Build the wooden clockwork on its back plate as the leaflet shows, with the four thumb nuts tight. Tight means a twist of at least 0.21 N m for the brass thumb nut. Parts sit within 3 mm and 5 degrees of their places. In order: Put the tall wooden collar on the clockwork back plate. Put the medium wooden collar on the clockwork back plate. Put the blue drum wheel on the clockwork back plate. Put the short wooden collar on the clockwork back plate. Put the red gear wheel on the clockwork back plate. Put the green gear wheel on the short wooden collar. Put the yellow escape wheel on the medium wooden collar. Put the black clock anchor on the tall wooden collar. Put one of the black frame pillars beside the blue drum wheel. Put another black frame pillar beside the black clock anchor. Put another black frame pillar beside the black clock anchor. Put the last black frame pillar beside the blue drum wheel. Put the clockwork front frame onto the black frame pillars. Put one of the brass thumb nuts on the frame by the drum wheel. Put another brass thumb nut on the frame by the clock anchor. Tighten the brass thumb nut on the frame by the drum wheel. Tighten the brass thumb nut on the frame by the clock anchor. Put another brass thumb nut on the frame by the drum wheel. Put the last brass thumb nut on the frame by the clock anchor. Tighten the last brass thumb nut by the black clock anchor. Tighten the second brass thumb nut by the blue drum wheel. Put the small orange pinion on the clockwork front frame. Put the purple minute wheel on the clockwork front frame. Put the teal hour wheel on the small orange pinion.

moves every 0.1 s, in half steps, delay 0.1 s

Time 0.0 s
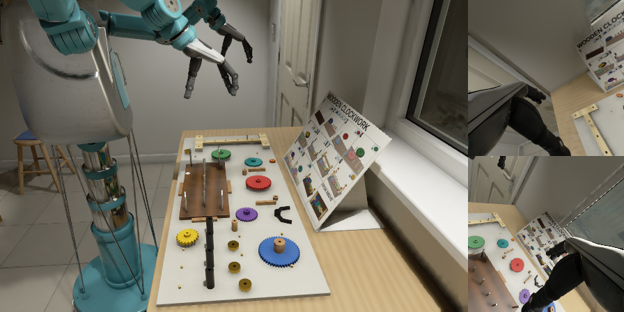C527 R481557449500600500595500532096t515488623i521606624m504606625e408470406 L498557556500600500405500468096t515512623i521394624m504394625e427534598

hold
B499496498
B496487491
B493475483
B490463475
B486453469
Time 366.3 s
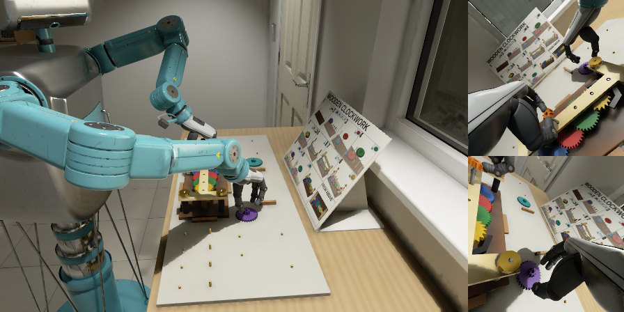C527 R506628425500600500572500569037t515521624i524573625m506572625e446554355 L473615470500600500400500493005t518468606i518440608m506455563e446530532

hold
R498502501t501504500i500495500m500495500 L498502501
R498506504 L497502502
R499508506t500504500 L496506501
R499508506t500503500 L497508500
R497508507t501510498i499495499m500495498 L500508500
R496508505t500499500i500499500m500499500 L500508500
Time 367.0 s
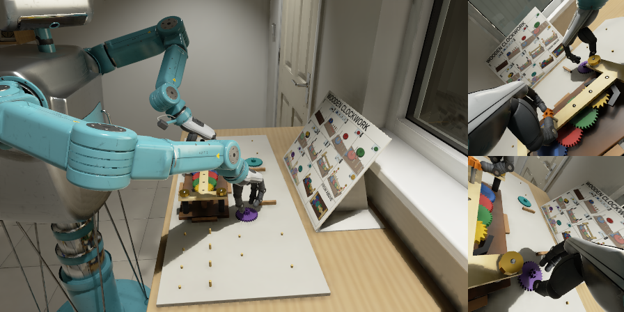C527 R505629426500600500572500569027t515526624i524568625m506567625e447555356 L473616470500600500400500494005t518468606i518440608m506455563e446531532

R496508505t500498501i500501500m500501500 L500508500
R498508504m500503501 L500508500
R499510506 L500510500
R500498500 L500500500
hold
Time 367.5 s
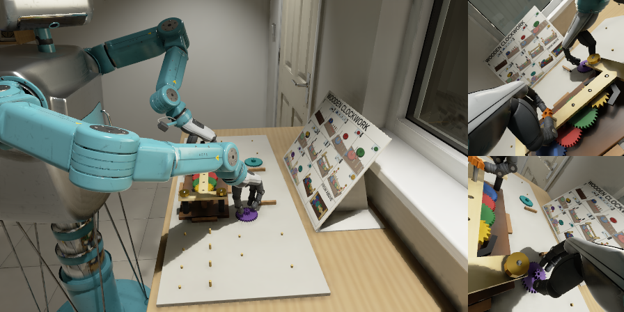C527 R505632428500600500572500569028t515525625i523568625m506568625e447556357 L473618470499600500400499493005t518468606i518440608m506455563e447532532

hold
hold
hold
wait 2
L498496501
R501500502 L498494501t500497499i501507497
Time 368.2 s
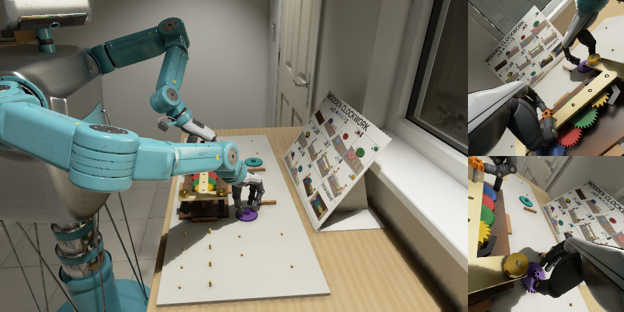C527 R505630427500600500572500569028t515525625i523568625m506568625e447556357 L473617470500600500400500494005t518468606i518440608m506455563e446531532

hold
hold
L499502498
L499506498
L500508500
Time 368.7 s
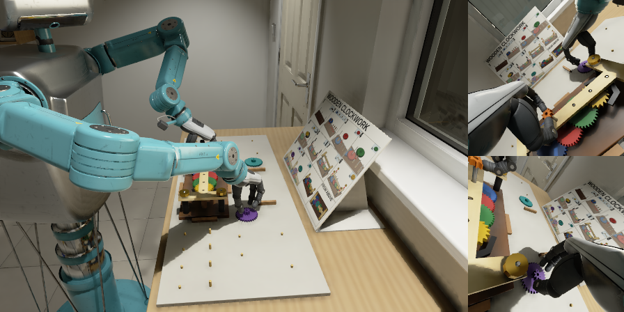C527 R505630427500600500572500569028t515525625i523568625m506568625e447556357 L473616470500600500400500494005t518468607i518440608m506455563e446531532

L501506502
L500508500
L500510500
L500500500
hold
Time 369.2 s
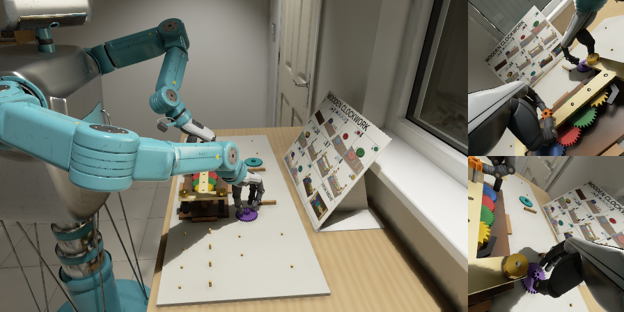C527 R505630428500600500572500569028t515525625i523568625m506568625e447556357 L473618470500600500400500494005t518468607i518441607m506455563e447532532

L500496500
hold
hold
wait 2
L500496500
L501494502
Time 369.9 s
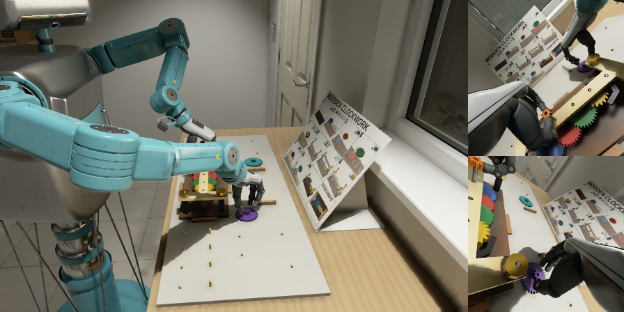C527 R505630428500600500572500569028t515525625i523568625m506568625e447556357 L473617470500600500400500494005t518468607i518441608m506455563e447532532

L502496503
L501500504
L500502503
L500504500
L500506500
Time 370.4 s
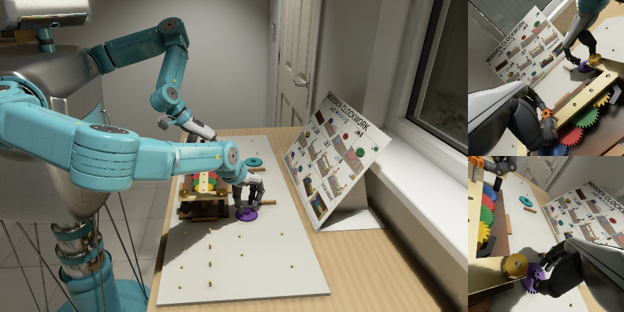C527 R505630428500600500572500569028t515525625i523568625m506568625e447556357 L473616471500600500400500494005t518468607i518441608m506455563e446532533

L500506500
L500506500
L500506500
L500510500
L500512500
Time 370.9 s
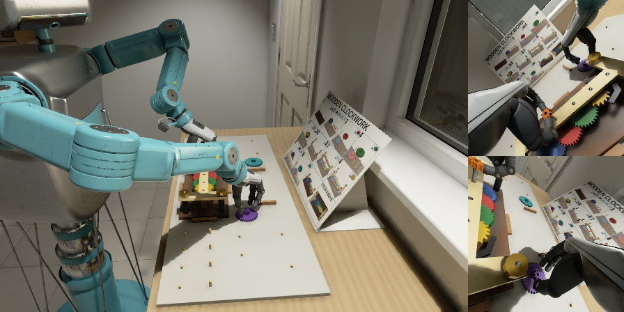C527 R505630427500600500572500569028t515525625i523568625m506568625e447556357 L473618470500600500400500494005t518468607i518441608m506455563e447533532

L500512500
L500512500
L500512500
L500512500
L500512500
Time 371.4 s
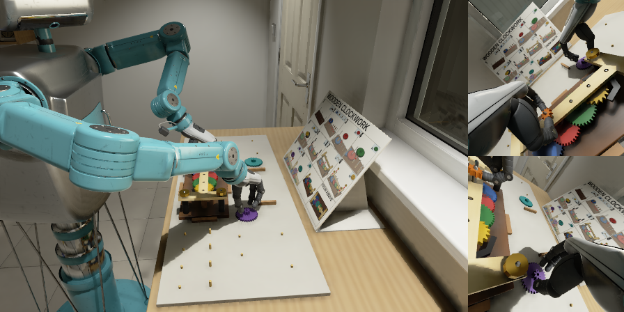C527 R505630428500600500572500569028t515525625i523568625m506568625e447556357 L473621470500600500400500494005t518468607i518441608m506455563e447535532

L500512500e503518500
L500510500e503524510
L501508502e502522506
L500506500e501510502
L500500500
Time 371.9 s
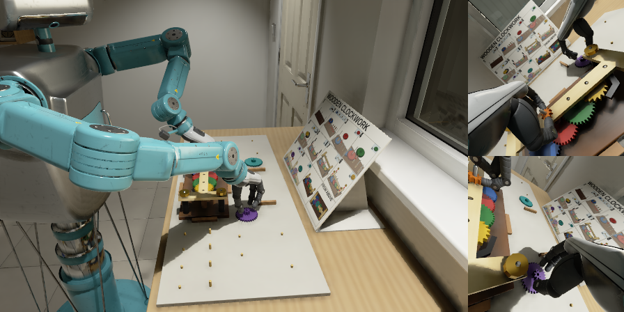C527 R505630428500600500572500569028t515525625i523568625m506568625e447556357 L473624470500600500400500494005t518468607i518441607m506455563e448540533

hold
R500502500
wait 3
R500502500 Li501506497
R500510503 Lt500498499i501503499
R499520506 Lt500501500i500501500
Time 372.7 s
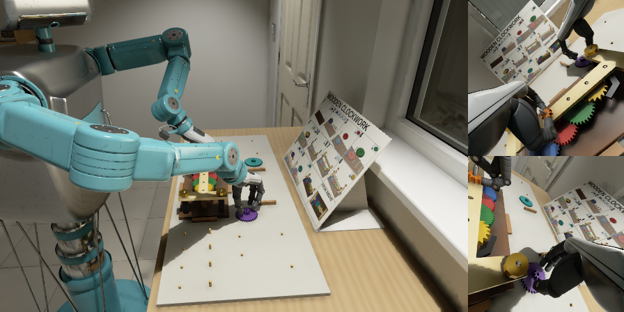C527 R505631427500600500572500569028t515525625i523568625m506568625e447557357 L473624470500600500400500494005t518468607i518441608m506455563e448539533

R498520504 Li500499500
R498514501 Lt500502500i500498500
Lt500503500i500498499
L500500500t500504500i500497500
L500490500t499508501i498492500m500501505
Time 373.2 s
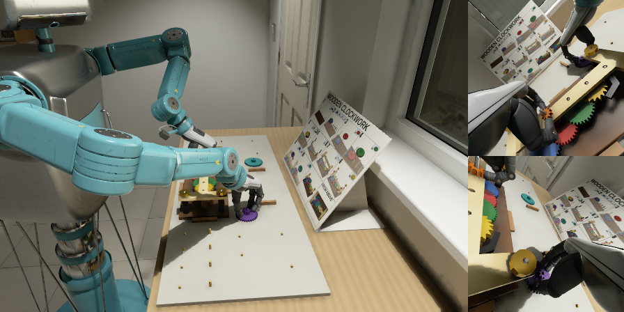C527 R505634428500600500572500569028t515525625i523568625m506568625e447558358 L473624470500600500400500494009t518470607i518438608m506455563e448539533

Rt500501500 L501474502t499507500i499493500m500500506
L507456507500498500500t499502499m500500506
L517444517500496500500t500499499m500500506
L539450541500494500500m500501505
L561466562501492502500e478478545
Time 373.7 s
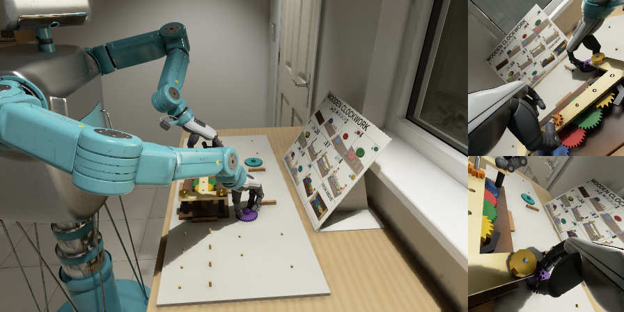C527 R504634428500600500572500569027t515526625i523568625m506568625e447558358 L475615472500600500400500492018t517477606i517431607m506456570e446534536

L574488572501490502500m500500502e481494546
L576508576500492500500e486510539
L576524576499492498500e488520535
L575530574500492497500e495524523
L571540572502492499500e500532514
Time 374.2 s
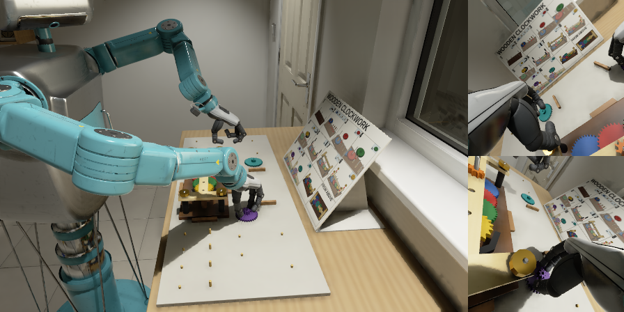C527 R505634428500600500572500569027t515526625i523568625m506568625e447558358 L496614493499600500401499484018t517476606i517431607m506456574e442535549

L568546567500492500500e503538510
L555546556499492498500e505536504
L543542543500492497500
L527536527
Rt500499500 L515526514500498500500
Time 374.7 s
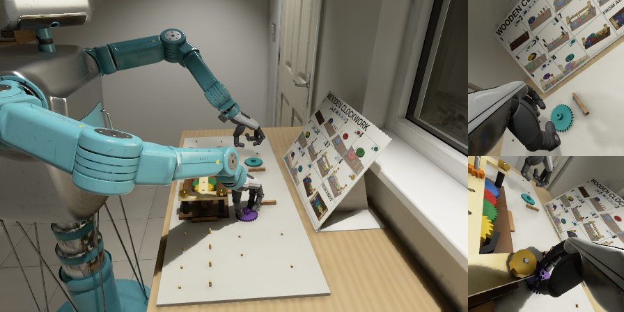C527 R505634428500600500572500569027t515526625i523568625m506568625e447558358 L511626508499600500403500477018t517476606i517431607m506456574e443544550

L505514504
hold
hold
L500500500
hold
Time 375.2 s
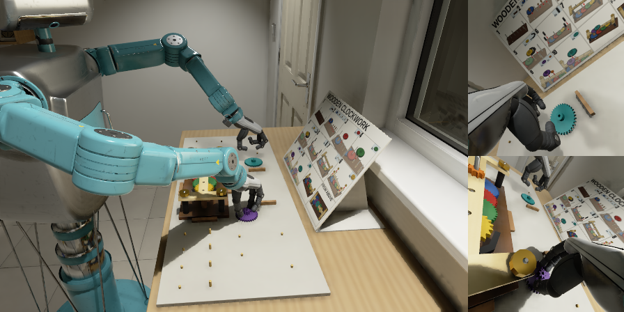C527 R505634428500600500572500569027t515526624i523568625m506568625e447558358 L512628509499600500403499476018t517476606i517431607m506456574e443545549

hold
R500484500
R500468500
R504454495
R505456487
R507480485
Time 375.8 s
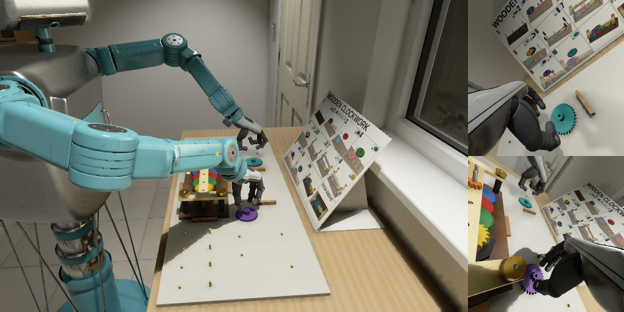C527 R505627427500600500572500569028t515525624i523568625m506568625e447556356 L512628509499600500403499476018t517476606i517431607m506456574e443545549

R504510492
R503516498
R500506500
hold
hold
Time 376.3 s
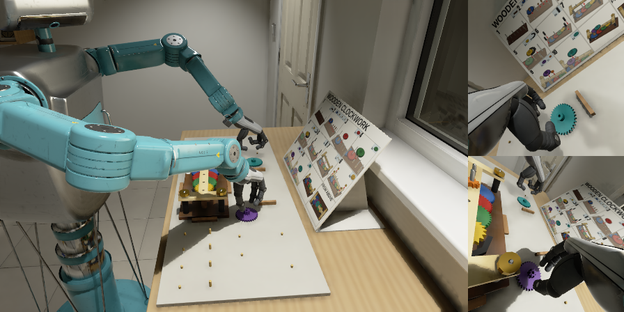C527 R506628426500600500572500569028t515525624i523568625m506568625e446555355 L512628509499600500403499476018t517476606i517431607m506456574e443545549

hold
R497512507
R497522512
R495526511e507508513
R496526508
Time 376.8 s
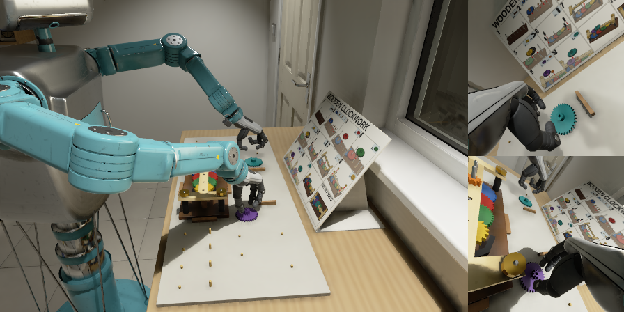C527 R505631427500600500572500569028t515525624i523568625m506568625e447557356 L512628509499600500403499476018t517476606i517431607m506456574e443545549

R498522504
R498516501
hold
hold
Rt500503500i500498500m500497500 L498488501500502500500
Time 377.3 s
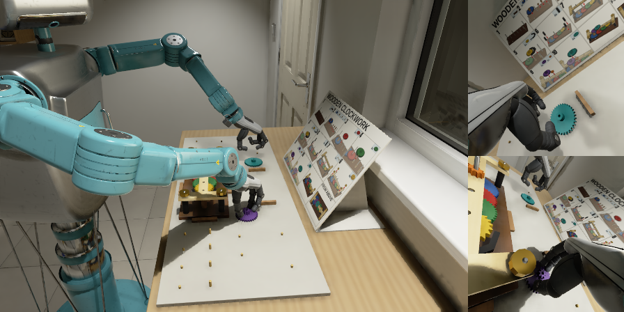C527 R505634428500600500572500569028t515525624i523568625m506568625e447558358 L512628509499600500403499476018t517476606i517431607m506456574e443545549

Rt500505500i500496500m500495500 L498474504500506500500
Rt500506500i500496500m500495500 L496464505500516500500
Rt500505500i500496500m500495500 L494462509500524500500
Rt500505500i500496500m500495500 L489458513500528500500
Rt500505500i500496500m500495500 L486456518500532500500e466490549
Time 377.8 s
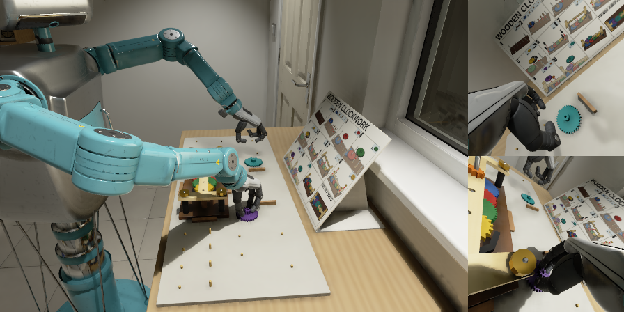C527 R505634428500600500572500569016t515531625i523563625m506562625e447558358 L511620510500600501401500490018t517476606i517431607m506456574e440541554

Rt500505500i500495500m500499500 L485456520500532500500e465490547
Rt500506500i500497500 L484462522498532501500e466482539
Rt500506500i500501500 L484466519498534501500e468486535
Rt500503499i500499499m500499499 L486474518500532500500e472490530
R502496499t500506498i499495499m500496499 L488484514500528500500
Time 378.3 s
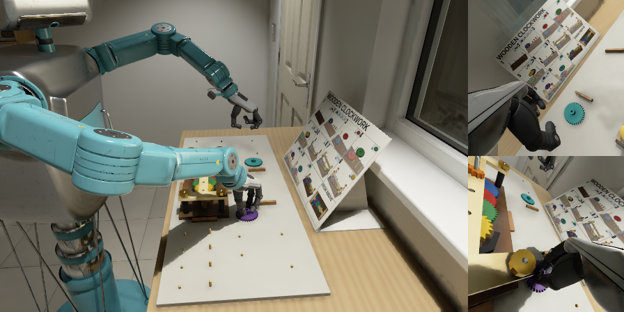C527 R504634428500600500572500569009t515536625i524561626m506560626e447558358 L507610515500600500402500520018t517476606i517431607m506456574e432537565

R502488499t501509496i499492498m500493497 L494492509500522500500
R500472500t501511496 L496500505500516500500
R500458503t502511496i499493498 L496502505500510500500
R497440507 L498502504
R492422513500498500500t502511496e498456494
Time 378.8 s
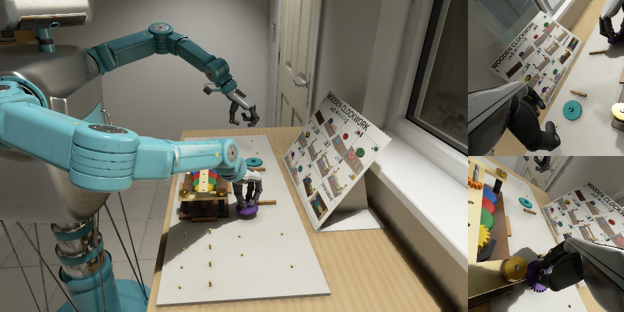C527 R505627428500600500572500569006t515537624i524558625m506558625e447556357 L505608518500600500407500536018t517476606i517431607m506456574e428537569

R481416528500496500500m500495498e500452500
R471416545500494500500t502512496e504454512
R459428564500492500500i498493497
R450446575500492503500m499494498
R446466583500492503500
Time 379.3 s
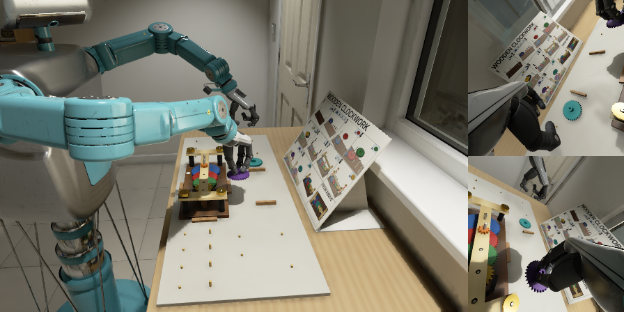C527 R497606440500600500569500573006t515538624i524558625m507558625e447544358 L505608518500600500407500536018t517476606i517431607m506456574e428537569

R444478587500492500500
R442490588500494500500e522484555
R442498588500494500500e523488563 L499500498500502500500
R442510588500492500500e522498568 L500500500
R444518587502492499500e520508572
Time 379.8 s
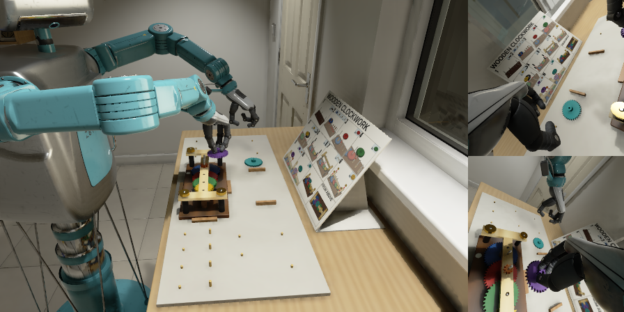C527 R482603464500600499564501577005t515538624i524558625m506558625e453540372 L505609518500600500407500536018t517476606i517431607m506456574e428538569

R452524574502492499500e515514563
R462526557501492502500
R477526534
R490522514500498500500
R498514504
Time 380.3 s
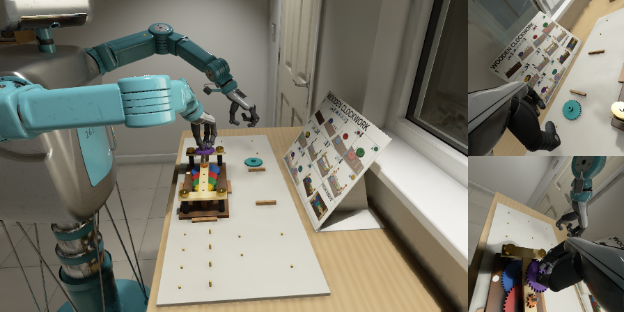C527 R472610479499600500559501581005t515538624i524558625m506557625e458544388 L505608518500600500407500536018t517476606i517431607m506456574e428538569

R500504500
hold
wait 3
R500502497
R499504496
R499508498
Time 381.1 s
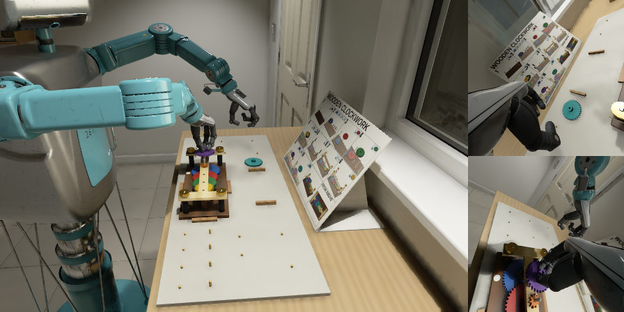C527 R472611479500600500559500581005t515538624i524558625m506557625e458545388 L505608518500600500407500536018t517476606i517431607m506456574e428538569

R500510500
R500508500
R500506500
R500508500
R500500500
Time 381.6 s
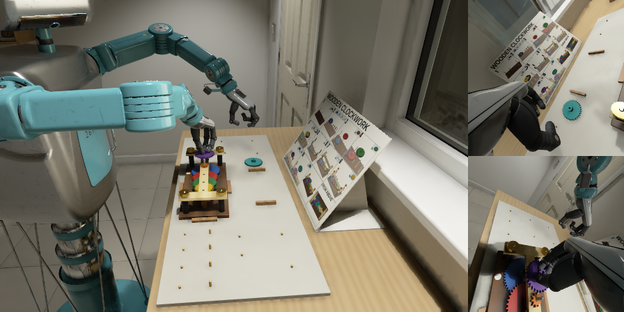C527 R472612479500600500559500581005t515537624i524558625m506557625e458546388 L505608518500600500407500536018t517476606i517431607m506456574e428538569

hold
hold
hold
hold
hold
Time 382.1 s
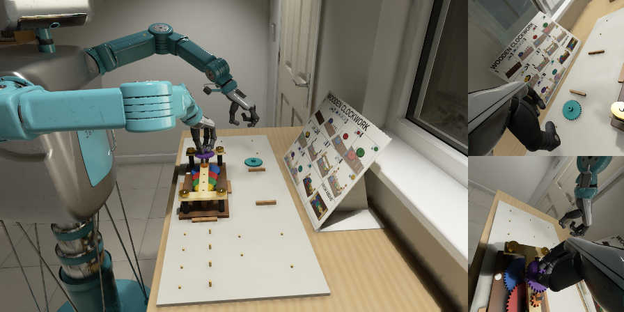C527 R472612479500600500559500581005t515537624i524558625m506557625e458546388 L505608518500600500407500536018t517476606i517431607m506456574e428538569

hold
R500498500
R500496500
R500494500
hold
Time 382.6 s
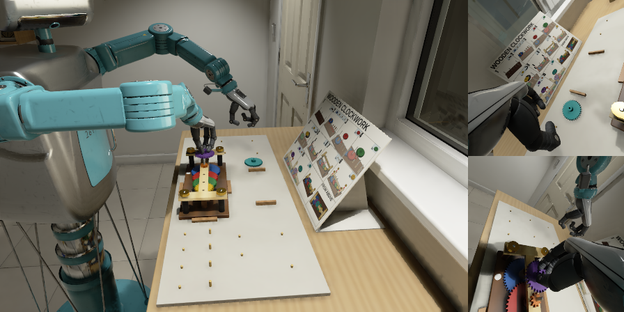C527 R472611479500600500559500581005t515537624i524558625m506557625e458546388 L505608518500600500407500536018t517476606i517431607m506456574e428538569

R499502498
R499504498
R500506500
R500506500
R500508500
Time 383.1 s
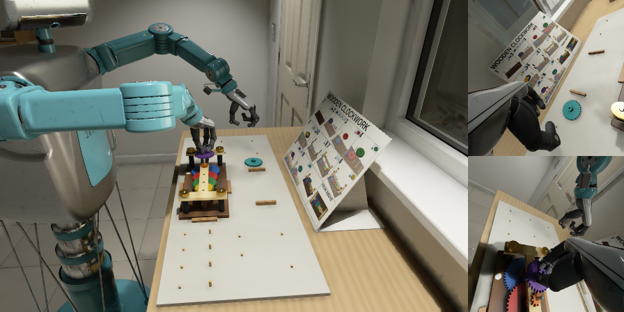C527 R472612479500600500559500581005t515537624i524558625m506557625e458546388 L505608518500600500407500536018t517476606i517431607m506456574e428538569

R500508500
R502510499
R502510499
R502510499
R502512499
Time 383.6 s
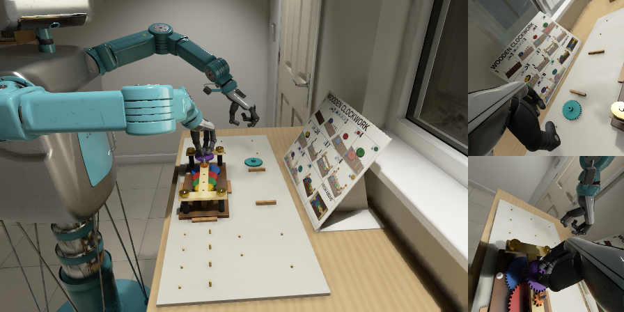C527 R472615479500600500559500581005t515537624i524558625m506557625e458548388 L505608518500600500407500536018t517476606i517431607m506456574e428538569

R502512499
R502512499
R502512499
R502510499
R502508499
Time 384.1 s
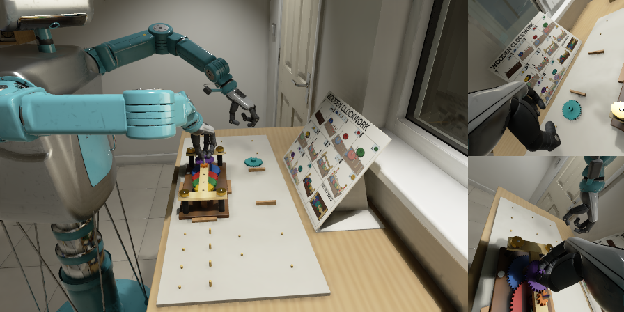C527 R472618479500600500559500581005t515537624i524558625m506557625e458550388 L505608518500600500407500536018t517476606i517431607m506456574e428538569

hold
R500500500
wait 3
Ri498492497
hold
R502500499t502509497i499494498m500497498
Rt501503499i500498499m500499499 L502494499500496500500
